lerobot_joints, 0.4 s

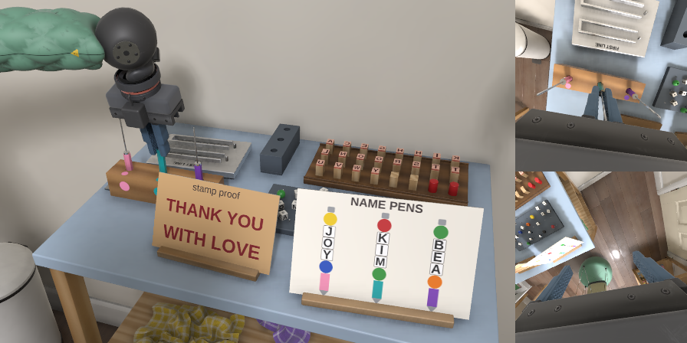R joints 121 50 -96 103 -67 102 -125, 717 -254 328, 0 0 -100, 0 -100 0, 110. L joints 120 64 -117 115 -89 79 -119, 724 384 108, 19 4 -98, 21 -98 0, 10. Torso joints 485. Camera 154 -184 553, 71 46 -54, 52 -85 -3
{"right_j1.pos": 120.6, "right_j2.pos": 49.7, "right_j3.pos": -96.4, "right_j4.pos": 102.9, "right_j5.pos": -67.1, "right_j6.pos": 101.9, "right_j7.pos": -125.5, "right_grip.pos": 100, "left_j1.pos": 120.2, "left_j2.pos": 64.1, "left_j3.pos": -117.2, "left_j4.pos": 114.7, "left_j5.pos": -88.6, "left_j6.pos": 79.1, "left_j7.pos": -119.2, "left_grip.pos": 9, "t1.pos": 485.3}

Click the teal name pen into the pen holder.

{"right_j1.pos": 120.6, "right_j2.pos": 49.7, "right_j3.pos": -96.4, "right_j4.pos": 102.9, "right_j5.pos": -67.2, "right_j6.pos": 101.8, "right_j7.pos": -125.5, "right_grip.pos": 100, "left_j1.pos": 119.2, "left_j2.pos": 64.1, "left_j3.pos": -118.8, "left_j4.pos": 115.0, "left_j5.pos": -90.0, "left_j6.pos": 77.0, "left_j7.pos": -118.7, "left_grip.pos": 0, "t1.pos": 485.7}
